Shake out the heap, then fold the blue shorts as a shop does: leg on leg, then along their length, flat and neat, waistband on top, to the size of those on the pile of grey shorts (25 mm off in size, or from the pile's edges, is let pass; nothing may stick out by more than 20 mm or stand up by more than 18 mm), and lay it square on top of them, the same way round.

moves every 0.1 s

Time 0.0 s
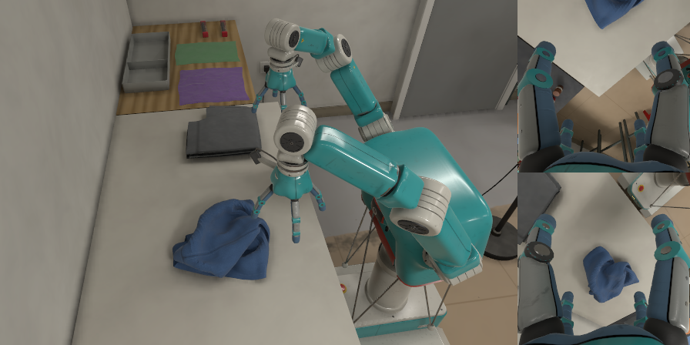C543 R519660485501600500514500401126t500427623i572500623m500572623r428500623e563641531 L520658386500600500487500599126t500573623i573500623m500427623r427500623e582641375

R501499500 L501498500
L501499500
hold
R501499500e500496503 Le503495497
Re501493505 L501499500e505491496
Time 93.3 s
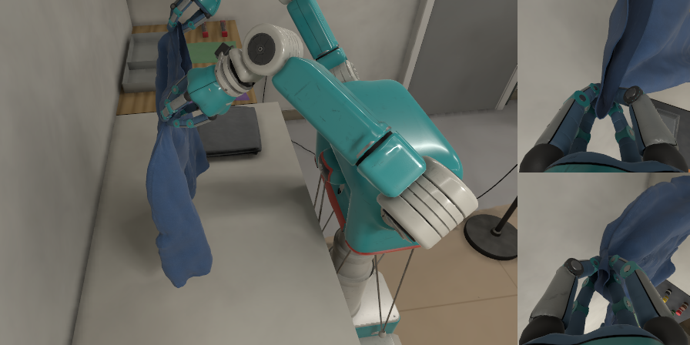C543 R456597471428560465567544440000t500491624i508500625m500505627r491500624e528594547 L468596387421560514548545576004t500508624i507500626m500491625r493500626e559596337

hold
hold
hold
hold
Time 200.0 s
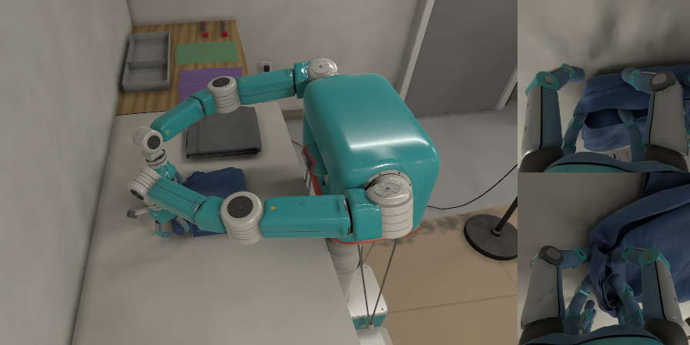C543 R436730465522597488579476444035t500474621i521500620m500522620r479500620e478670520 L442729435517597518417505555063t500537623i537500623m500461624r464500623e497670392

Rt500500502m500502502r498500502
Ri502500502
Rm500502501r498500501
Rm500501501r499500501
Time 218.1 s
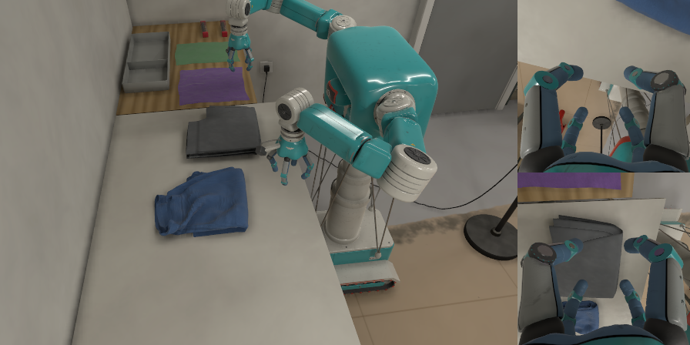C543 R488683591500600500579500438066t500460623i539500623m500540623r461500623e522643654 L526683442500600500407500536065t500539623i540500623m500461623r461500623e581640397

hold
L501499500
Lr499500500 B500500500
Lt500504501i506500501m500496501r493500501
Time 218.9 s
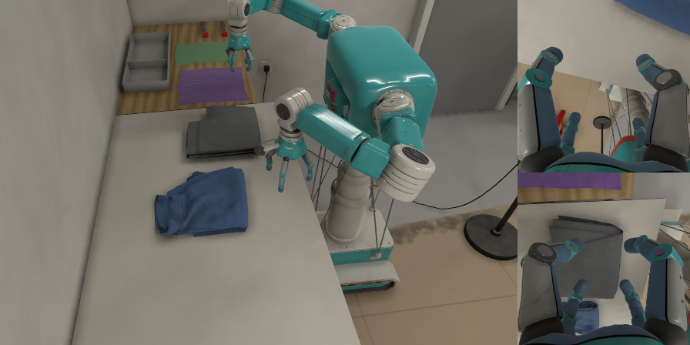C543 R488683591500600500579500438066t500460623i539500623m500540623r461500623e522643653 L525683442500600500407500536108t500560626i573500622m500439626r424500621e581640397

R502498502 L502498500i518500490r483500490
R501499502 L499498501t500506498i508500494r489500492
R501499502 L498499501500501500500t500501499i505500496m500499499
hold
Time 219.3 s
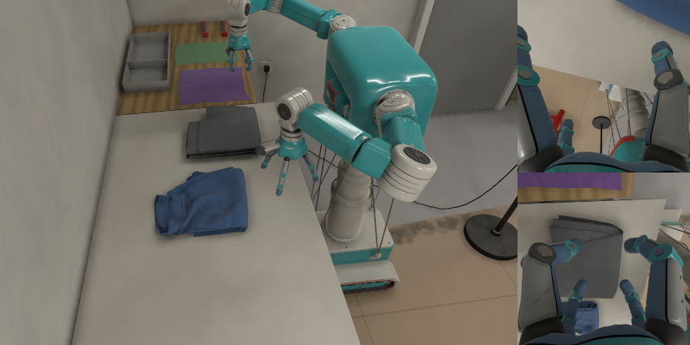C543 R488683591500600500579500438066t500460623i539500623m500540623r461500623e522643654 L525683442500600500407500536126t500573623i594500610m500427624r406500610e581640397

R502498501500501500500t500497501i506500501m500503501r494500501 L501499501
Rt500487502i522500501m500513502r478500501
Rt500476502i543500494m500524502r457500494
Rt500472499i545500488m500528499r455500488
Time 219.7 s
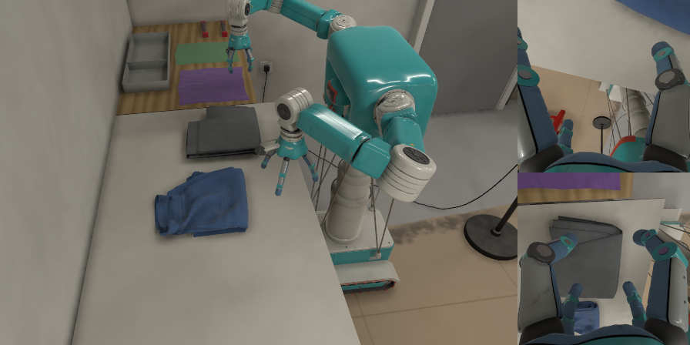C543 R488683591500600500578500438090t500448626i559500625m500551626r441500625e522643654 L525683443500600500407500536126t500573623i596500608m500427623r404500609e581640397

Ri535500486m500522498r466500486
Rt500489497m500512497
Ri510500493r490500492
hold
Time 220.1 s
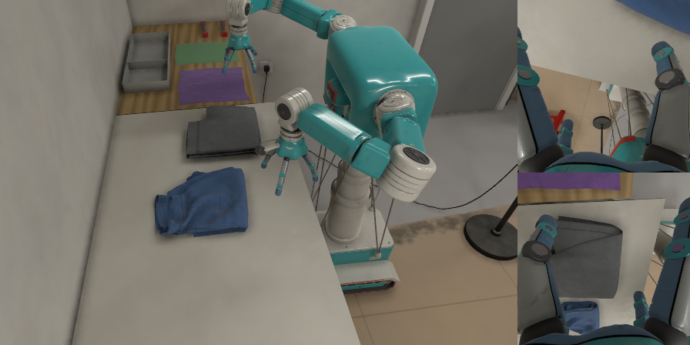C543 R488683591500600500578500438126t500428623i594500611m500572623r407500611e522643654 L525683443500600500407500536126t500573623i596500608m500427623r404500609e581640397

hold
Rr498500499 B500500507
Rr500500501 B500500522
Rr499500500 B500500540
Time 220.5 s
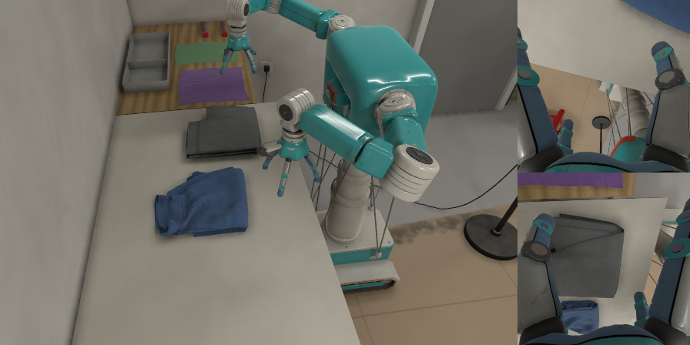C543 R487683589500600500580500440126t500427623i596500609m500572623r403500608e519643652 L528683441500600500406500534126t500573623i596500608m500427623r404500609e584640397

R501498499 L502498499 B500502553
B500503560
R499500499500499500500 L500499499 B500505563
B501507558
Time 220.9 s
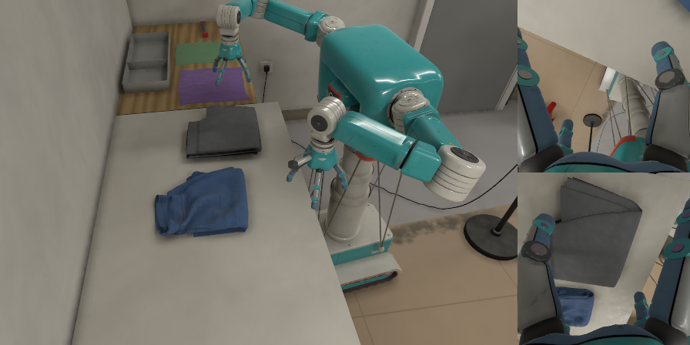C543 R480683570500600500589500454126t500427623i596500609m500572623r404500609e501643637 L546683431500600500401500517126t500573623i596500608m500427623r404500609e609640397

B501509545
B500511527
L499499501
R502498503500501500500
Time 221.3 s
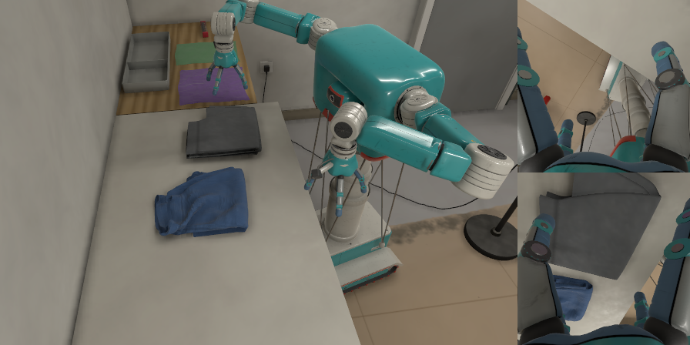C543 R477683559500600500593500463126t500427623i596500609m500572623r404500609e493643629 L555683427500600500400500509126t500573623i596500608m500427623r404500609e621640399

L501498501
hold
hold
hold
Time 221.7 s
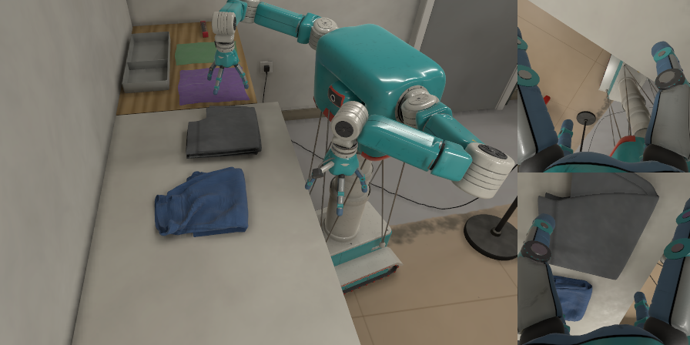C543 R478683560500600500593500462126t500427623i596500609m500572623r404500609e493643629 L555683427500600500400500508126t500573623i596500608m500427623r404500609e621640399

hold
hold
hold
R502500488500499501500t500502501m500498500 L489500503500499501500t500498500m500502500 B500500500
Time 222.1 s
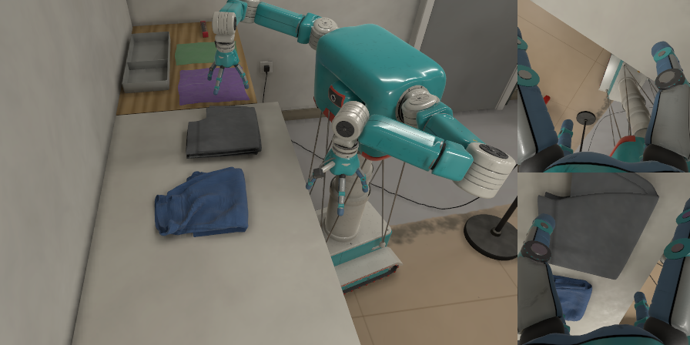C543 R478683560500600500593500462126t500427623i596500609m500572623r404500609e493643629 L556683427500600500400500508126t500573623i596500608m500427623r404500609e622640399

R504501475t500512500m500489500 L477502505500498502500t500489500m500511500
R505502468501498502500t500513500m500488500 L472504505500497502500t500487500m500513500
R503503467501498502500t500511500m500489500 L469505506500497502500t500489500m500512500
R503504466500498502500t500508500m500489500 L468505507500497502500t500492500m500511500
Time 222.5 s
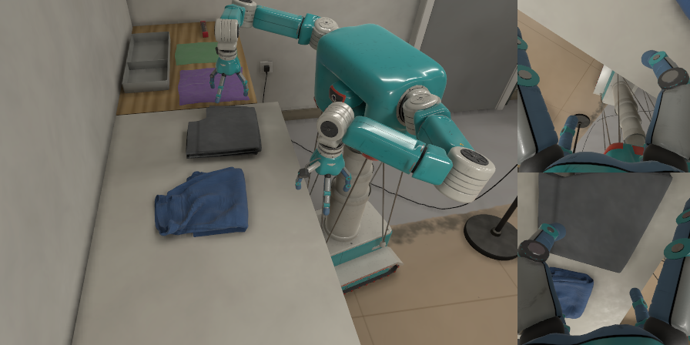C543 R479685547498600501594502465108t500440623i596500609m500561623r404500609e490644617 L545685430497600500400497504107t500560623i596500608m500440623r404500609e611643399

R505503466500498502500t500506500m500489500 L469505507499497502500t500495500m500512500
R505504465501498503500t500505500m500489500 L469506507499497502500t500495500m500512500
R505506465501498503500t500505500m500489500 L468508507500497503500t500495500m500512500
R505506465500497502500t500506500m500490500 L468508508500497503500t500493500m500512500
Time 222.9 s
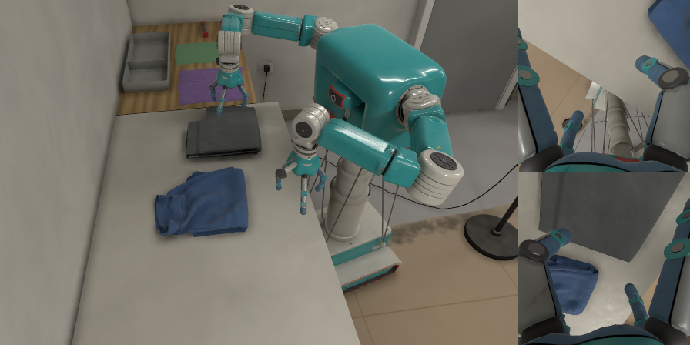C543 R481687532495600502594506468089t500446623i596500609m500548623r404500609e489645602 L530688432494600499400494500087t500553623i596500608m500453623r404500609e597647401

R505506464500497502500t500508500m500495500 L469508508500497503500t500492500m500512500
R505507464500497503500t500508500m500496500 L469509508500496503500t500492500m500505500
R505507465500498503500t500508500 L469510507500496503500t500492500m500505500
R505508466500498503500t500499500m500493499r500500499 L470511507500497503500t500492500m500503500
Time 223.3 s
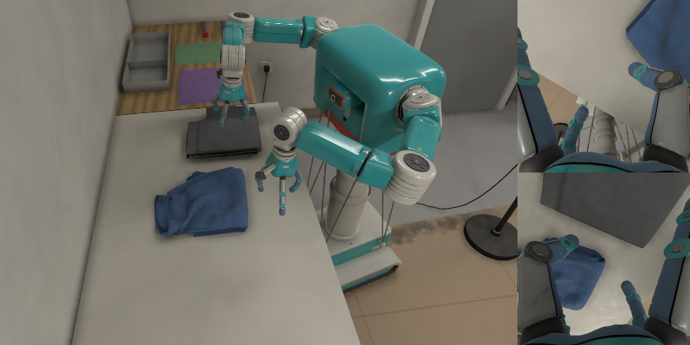C543 R482691517492600503595509471073t500456623i596500609m500542623r404500609e490646587 L516692436491600499401491494068t500544623i596500608m500462623r404500609e585651405

R505508467501497503500t500511498i498500501m500477495r502500502 L472511508500497503500t500498499m500505499
R505508467501497502500t500504499i501500499m500495499r499500499 L473511507500496503500t500488497i497500503m500520494r503500502
R504509469500497502500t500502500m500505501r497500497 L474511506499496503500t500495500i499500500m500501500r499500500
R504514473500498502500m500512502r497500497 L476512506499496503500
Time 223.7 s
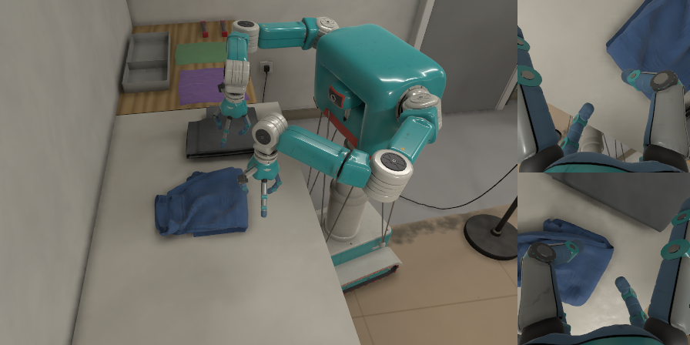C543 R484695503488599504596512475058t500461622i594500611m500533622r406500610e494647573 L504698438487599498401487489046t500534622i595500609m500474621r406500610e576654410

R504518477t500498501i503500497 L479512507500497503500i501500499
R504522480 L483517506i502500498m500495501
R503525483r497500497 L487522505i502500498
R503527485i502500498 L489524505i503500497
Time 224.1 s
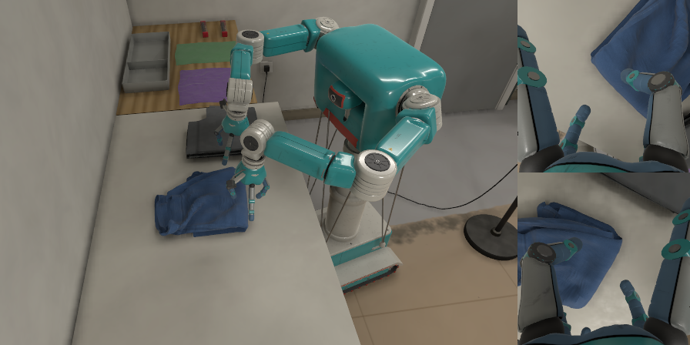C543 R485705493487599504596513476068t500459623i594500610m500540623r406500610e498652564 L496706441485599498402485487056t500535623i593500611m500466623r403500608e570659414

R503527486 L491525505
R503526487 L492525505i503500497
R503523489 L493522504
R502514494 L496513502i503500497
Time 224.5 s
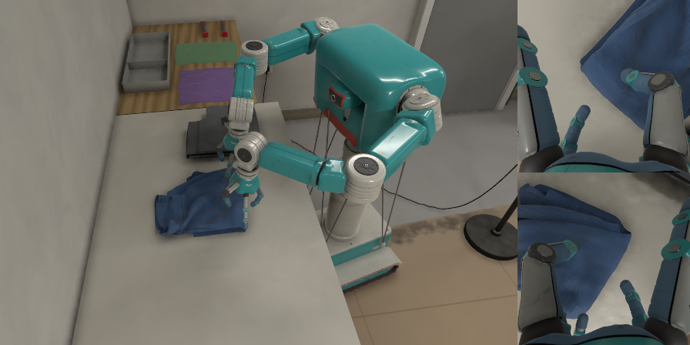C543 R486717488488599504596513476068t500459623i594500611m500540623r406500610e502659557 L492717443485599498402485487056t500535623i593500612m500465623r403500608e567664417

hold
L501498501
hold
hold
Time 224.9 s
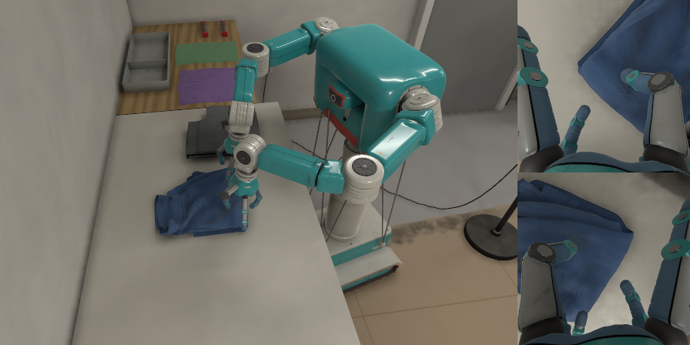C543 R486718487487599504596513476068t500459623i594500611m500540623r406500610e503659557 L491718443485599498402485487056t500535623i592500612m500465623r403500608e567665418

hold
R502503499t500497500m500503500 L501502499
R503507497 L502507498
R503510497 L502510497
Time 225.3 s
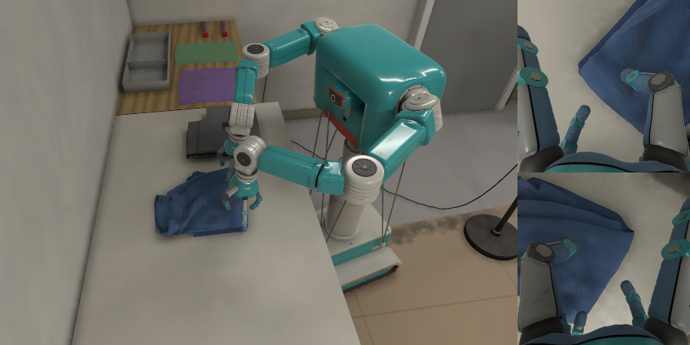C543 R486720487487599503596513476072t500457623i594500611m500542623r406500610e503660556 L491720443485599498402485487056t500535623i592500612m500465623r403500608e567666417

R503510497 L502510497
R503511497 L501511497
R503511497 L501512498
R502512499 L501512499
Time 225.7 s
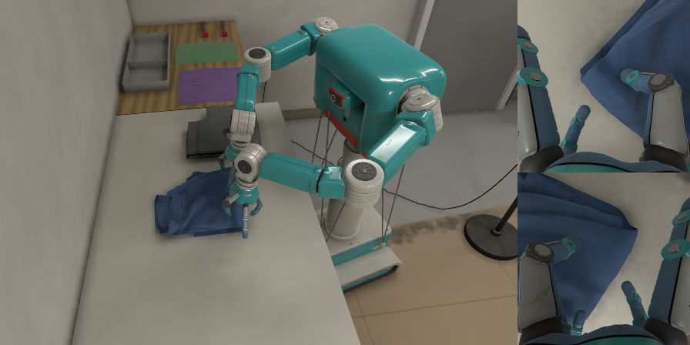C543 R487725485488599504596513476074t500456623i594500611m500543623r406500610e505663554 L492725441485599498402485487056t500535623i592500612m500465623r403500608e567668417

R501512500 L501512500
R500512500499500500500 L501511501
R501511500 L501510500
R501510501 L501510500
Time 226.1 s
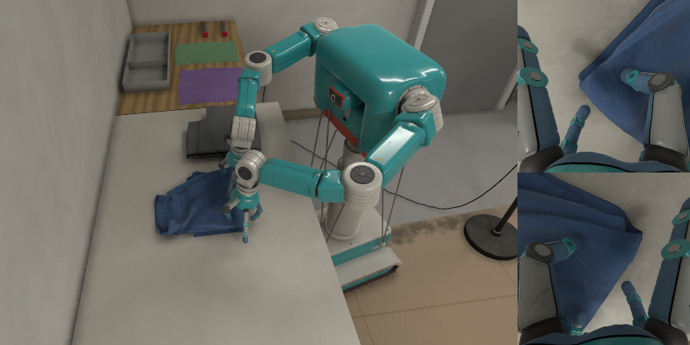C543 R487731485488599503596513476074t500456623i594500611m500543623r406500610e505667554 L492731441485599498402485487056t500535623i592500612m500465623r403500608e567671418

R501509501 L501509500
L501505501
hold
R500499500
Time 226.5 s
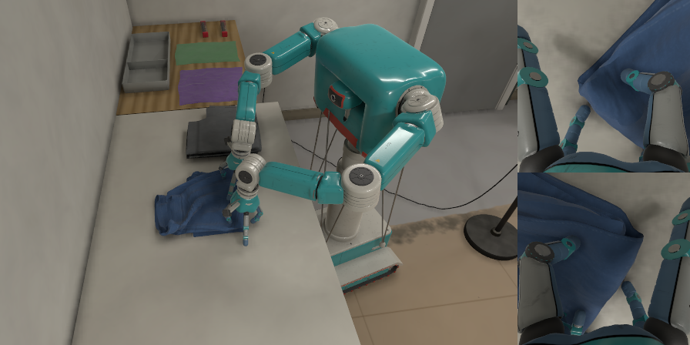C543 R487734485488599503596513476074t500456623i594500611m500543623r406500610e506668554 L492733441485599498402485487056t500535623i592500612m500466623r403500608e568672418

Lt500499500
R501499500
hold
hold
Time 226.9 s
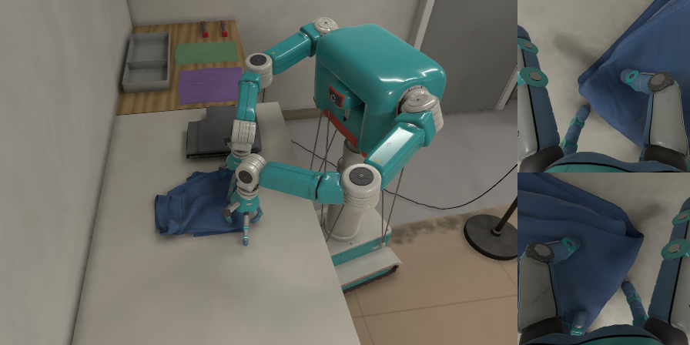C543 R487734485488599503596513476074t500456623i594500611m500543623r406500610e506668554 L492733441485599498402485487056t500535623i592500612m500466623r403500608e568672418

R499499501500500499500t500505500m500495500r498500498 L499499500500499499500t500495500m500505500
R498499501500500498500 L498500500
R497499501t500505500m500495500 L497500500t500495500m500505500
R498499501500500500500t500505500m500495500 L498499499500500501500t500495500m500505500
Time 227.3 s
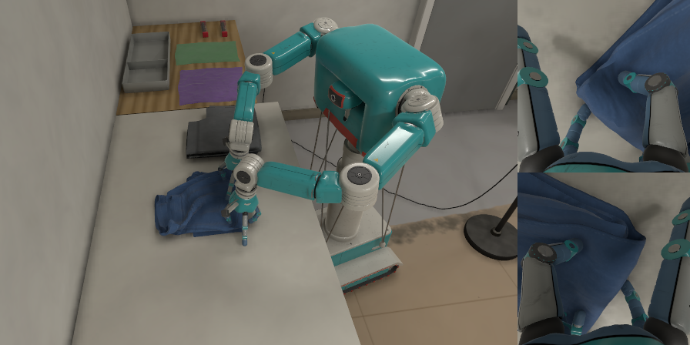C543 R486734485489599503596511476065t500460623i594500611m500539623r406500611e506668554 L491734441486599498402485486048t500531623i592500612m500470623r403500608e566673419

R498499501500500501500t500505500m500495500 L498499499t500495500m500505500
R498499501500500502500t500506500m500495500 L498499499500500502500t500495500m500505500
R497499501t500506500m500495500 L497499500500500503500t500495500m500505500
R498498501500500501500t500506500m500495500 L498500500499500503500t500495500m500505500
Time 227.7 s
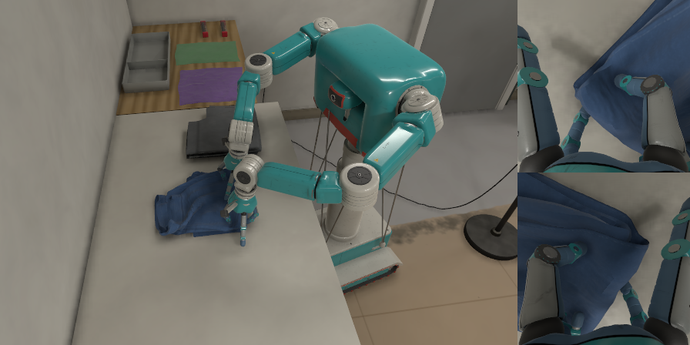C543 R485734486487599503596513476055t500466624i594500611m500534623r406500611e506668554 L489733441482598498403482486038t500525623i592500612m500474623r403500608e567673419

R498498501501500502500t500506500m500495500 L498499500499500503500t500495500m500505500
R497499501t500506500m500495500 L498499500499500503500t500495500m500506500
R497499501500500502500t500506500m500495500 L498499500500500504500t500494500m500506500
R498499501500500502500t500506500m500495500 L498500500500500504500t500494500m500506500
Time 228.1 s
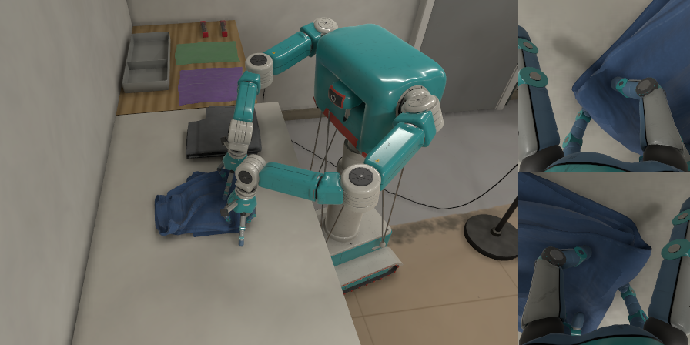C543 R484734486485599504596516476044t500473624i594500611m500530623r406500611e506668554 L488733441477597497404477487028t500520624i592500612m500479624r403500608e568673418

R498499501501500502500t500506500m500495500 L498500500499500505500t500494499m500507499
R498499501501500502500t500507500m500494500 L498500500499500506500t500493499m500507499
R497499502501500503500t500507499m500494499 L498501499499500507500t500494499m500507499
R497499502500500504500t500507499m500494499 L498501499499500509500t500494499m500507499
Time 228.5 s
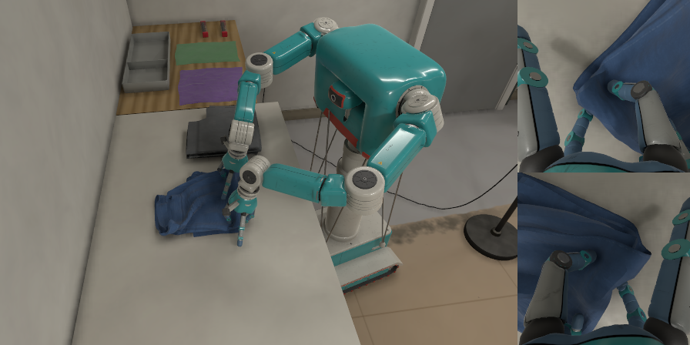C543 R483734486482598505595519476032t500480624i594500610m500526624r406500611e506668554 L487733441469595496406469487018t500515624i592500612m500483624r403500608e570674416

R497499501501500504500t500507499m500494499 L498501499499500510500t500494499m500507499
R497499501501500504500m500495500 L499501499499500509500m500501499
R498499501501500504500t500505500m500495500 L499500500499500506500t500494499
R498499501501500505500t500505500m500495500 L500500500t500495497m500509496r501500501
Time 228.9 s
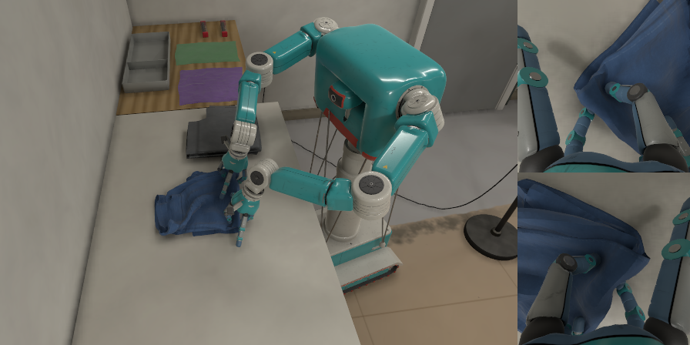C543 R481734487476597506594525477022t500486623i594500610m500521624r406500611e506667554 L486733440458591495410458488014t500511624i592500612m500484624r403500608e573675414

R498500501502500507500t500505500m500494500 Lt500487492i501500499m500522489r505500504
R498500501502500509500t500506499m500493499 Lt500481486i499500501m500532479
R498500501502500510500t500506499m500493499 Lt500480486i496500503m500531478r505500504
R497500501503500511500t500506499m500498499 Li496500503m500528479r505500504
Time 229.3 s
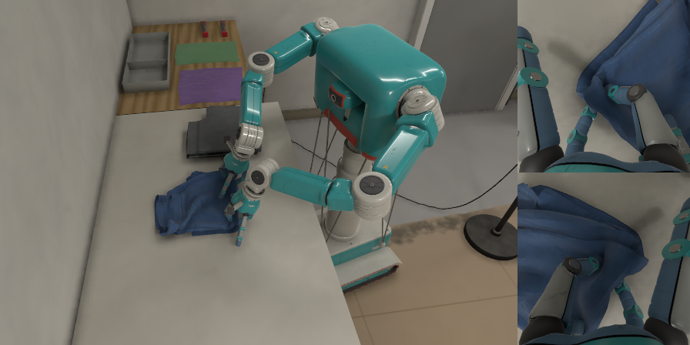C543 R480734487464593508590537478015t500490624i594500610m500518624r406500611e507666552 L486733441457590495411457488005t500509622i591500614m500490621r407500611e574675414

Rt500506499 Li495500503r505500504
R499500501501500503500t500506499 Li495500503r505500504
Rt500507499 Li495500503r506500504
Rt500507499m500499500 Li494500503
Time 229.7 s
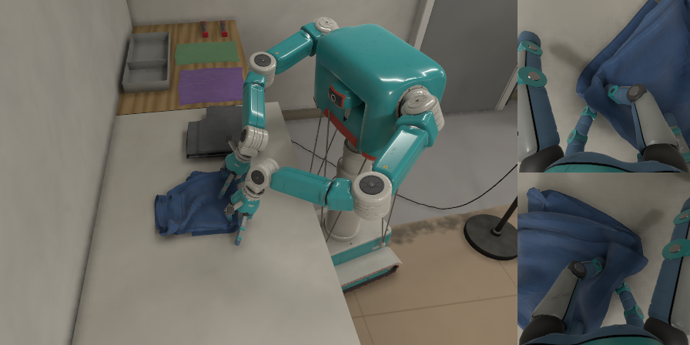C543 R480734487458590510588543479012t500494624i595500610m500519624r406500611e508666551 L486733441457590495411457488005t500509622i585500617m500491621r411500615e574675414

Rt500504498m500497499 Li494500503r506500504
Rt500511493i500500499m500484493r499500499 Li495500503r506500503
Rt500519486i498500502m500473485r502500501 Li495500503r506500503
Rt500523482i495500504m500467478r504500504 Li496500502r506500503
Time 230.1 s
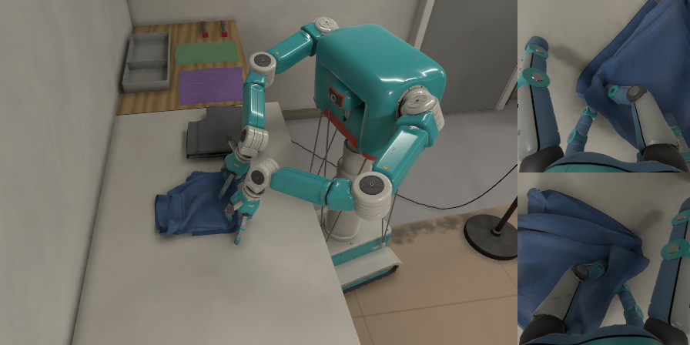C543 R480734487458590510588543479005t500499622i593500612m500517622r407500612e508666551 L486733441457590495411457488005t500509622i579500621m500491621r417500618e574675414

Rt500521484i495500504m500469480r505500504 Li498500501r505500503
Rt500520485i495500504r504500503 Li499500500
Ri495500503r504500503 Li499500500r505500503
Lr506500503
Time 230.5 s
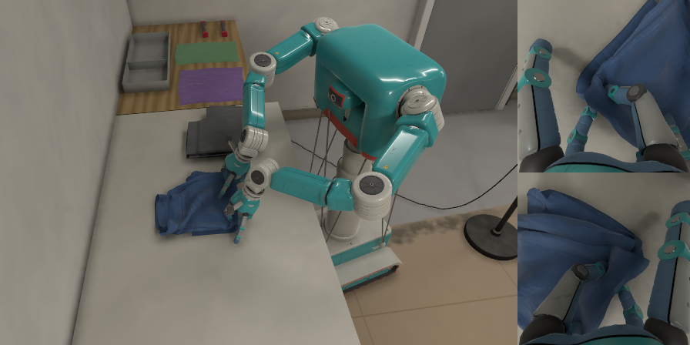C543 R480734487458590510588543479004t500499622i587500616m500516622r412500616e508666551 L486733441457590495411457488005t500509622i576500622m500491621r419500619e574675414

Ri497500502r503500502
Ri495500503
Ri494500503 Lr504500502
Ri496500502
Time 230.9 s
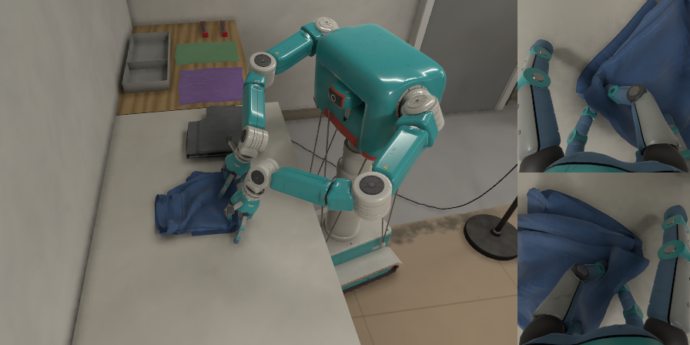C543 R480734487458590510588543479004t500499622i582500619m500516622r415500618e508666551 L486733441457590495411457488005t500509622i575500622m500491621r421500620e574675414

Ri497500501r501500501
Ri496500502
hold
Rr500500499
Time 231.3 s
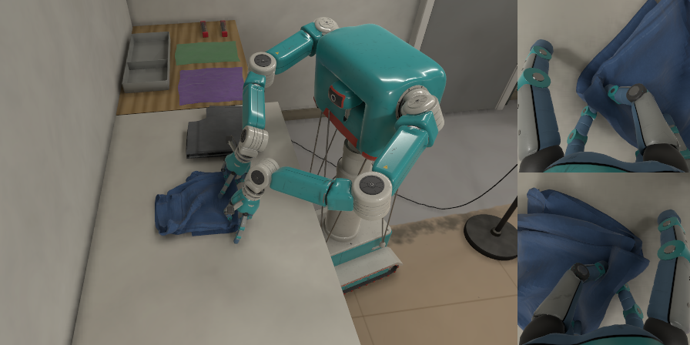C543 R480734487458590510588543479004t500499622i577500621m500516622r416500618e508666551 L486733441457590495411457488005t500509622i575500622m500491621r422500620e574675414

Ri498500501
hold
hold
hold
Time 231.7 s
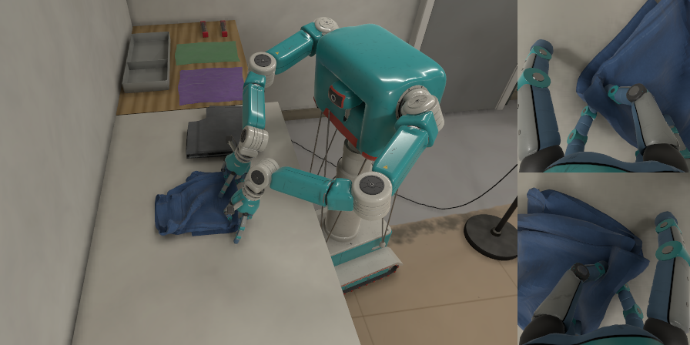C543 R480734487458590510588543479004t500499622i576500622m500516622r419500620e508666551 L486733441457590495411457488005t500509622i575500622m500491621r422500620e574675414

hold
hold
hold
hold
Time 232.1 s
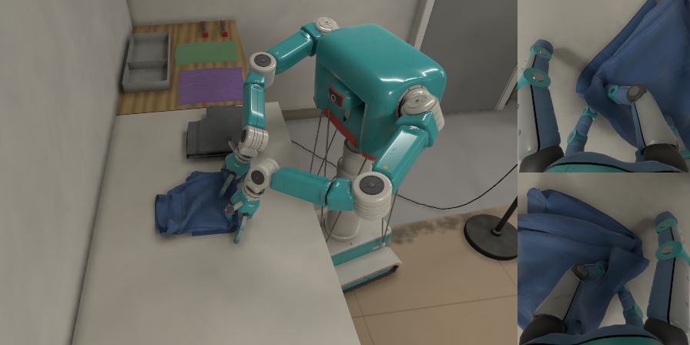C543 R480734487458590510588543479004t500499622i576500622m500516622r419500620e508666551 L486733441457590495411457488005t500509622i575500622m500491621r422500620e574675414

hold
hold
hold
hold
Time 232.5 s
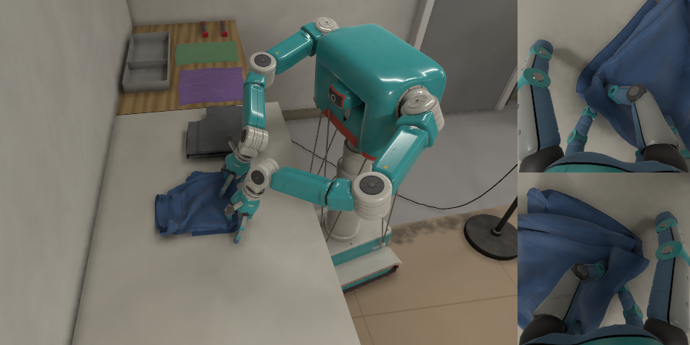C543 R480734487458590510588543479004t500499622i576500622m500516622r419500620e508666551 L486733441457590495411457488005t500509622i575500622m500491621r422500620e574675414

hold
hold
R497493501 L498495498
R495485501 L496487497
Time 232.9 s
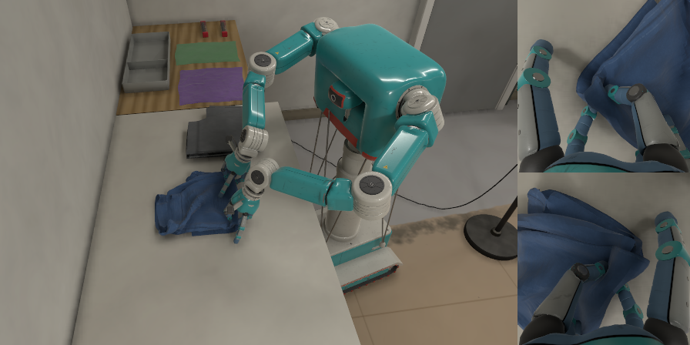C543 R479733487458590510588543479004t500499622i576500622m500516622r419500620e508666551 L485732441457590495411457488005t500509622i575500622m500491621r422500620e573675414

R494480501 L495482497e494486501
R494479501 L494479497e495486501
R494478500 L494477498
R493477500 L493477498
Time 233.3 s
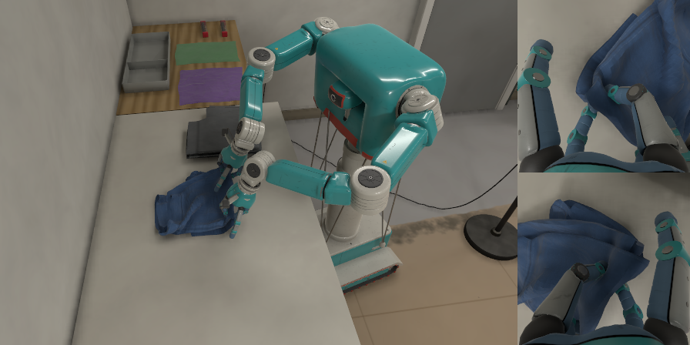C543 R477725486458590510588543479004t500499622i576500622m500516622r419500620e507661552 L483725440458590495410457488004t500509622i575500622m500491621r423500621e571670414

R492477500 L493476498
R492476500 L492476499
R491475501 L491475499
R491475501t500520484 L491475499
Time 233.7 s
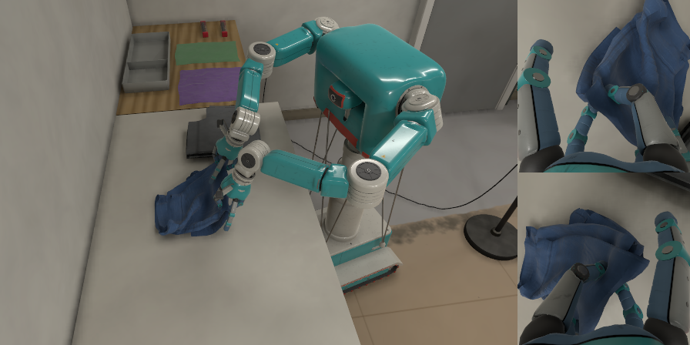C543 R473716486458590510588543479004t500499622i576500622m500516622r419500620e507656552 L479715440458590495410457488004t500509622i575500622m500491621r423500621e569666416

R490474501 L491474499
R490474501 L491474499
R490473501 L491473499
R491473501 L491474499
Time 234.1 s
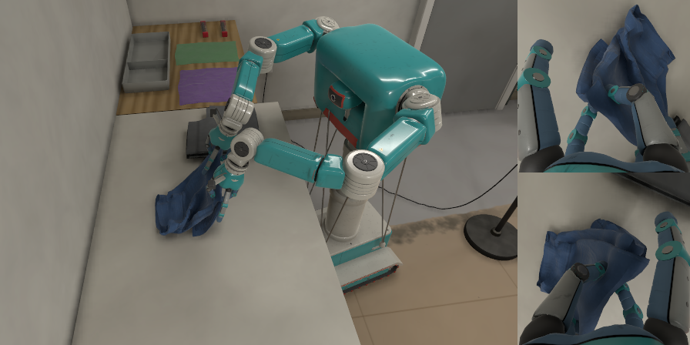C543 R468706486458590510588543479003t500499622i576500622m500516622r419500620e508651551 L475705440458590495410457487004t500509622i575500622m500491621r423500621e565661418

R492473501 L492473499
R492473501 L492473500
R493472502 L494473501
R495473503 L495472502
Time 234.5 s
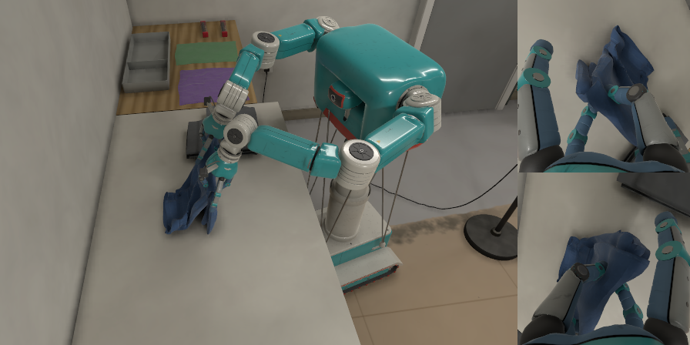C543 R465695486458590510588543479003t500499622i576500622m500516622r419500620e509646550 L471695440458591495410457487004t500509622i575500622m500491621r423500621e562655422

R496472504 L496472503
R497472505 L497473504
R497473506 L498473504
R498474506 L498473504
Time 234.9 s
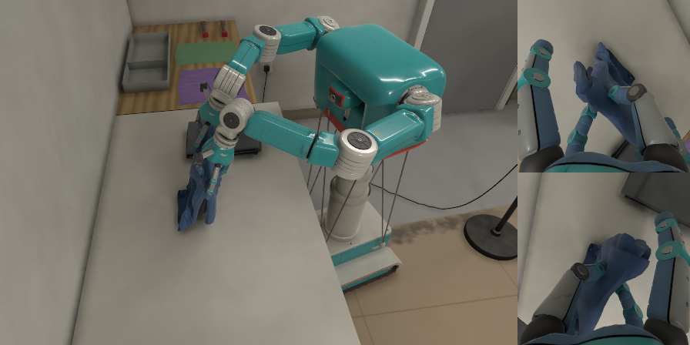C543 R463684488458590510588543479003t500499622i576500622m500516622r419500620e510641550 L469684441458590495410457487004t500509622i575500622m500491621r424500621e560650425

R498474506 L498474505499500500500
R497475507500501500500 L498475506
R498475507 L498476505
R498476507 L498476505
